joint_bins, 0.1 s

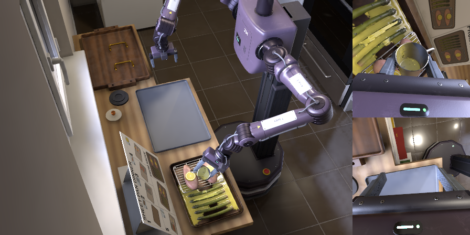R joints 119 26 -130 101 -71 23 -110, 467 -182 152, -10 -15 -98, -99 5 9, 110. L joints 66 101 -90 112 -30 -11 -26, 470 478 101, 60 1 -80, 68 -53 51, 56. Torso joints 777. Base. Camera 803 1324 1592, -16 -61 -78, -96 26 -1

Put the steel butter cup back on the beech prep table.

128 128 128 128 128 128 128 255 126 123 128 133 133 111 119 102 128 128 128 128
